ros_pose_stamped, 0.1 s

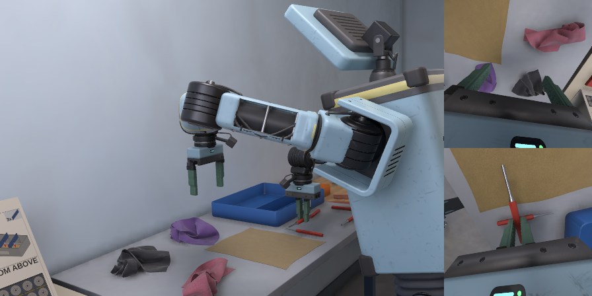R 368 -154 63, 0 0 -100, 100 -2 0, 13. L 492 197 231, 0 0 -100, 0 100 0, 110. Base. Camera -379 1241 534, 61 -78 -14, -79 -61 -5
right_pose: {position: {x: 0.3679, y: -0.1536, z: 0.0626}, orientation: {x: -0.715, y: -0.699, z: 0.002, w: 0.001}}
right_gripper: {position: 0.0127}
left_pose: {position: {x: 0.4915, y: 0.1971, z: 0.2312}, orientation: {x: -0.001, y: 1.000, z: 0.000, w: 0.000}}
left_gripper: {position: 0.1100}
base: {forward: 0.0000, left: 0.0000, turn_left: 0.000}

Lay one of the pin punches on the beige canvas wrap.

right_pose: {position: {x: 0.3701, y: -0.1034, z: 0.0624}, orientation: {x: -0.712, y: -0.702, z: 0.000, w: -0.001}}
right_gripper: {position: 0.0004}
left_pose: {position: {x: 0.4915, y: 0.1974, z: 0.2312}, orientation: {x: -0.001, y: 1.000, z: 0.000, w: 0.000}}
base: {forward: -0.0002, left: -0.0001, turn_left: 0.000}
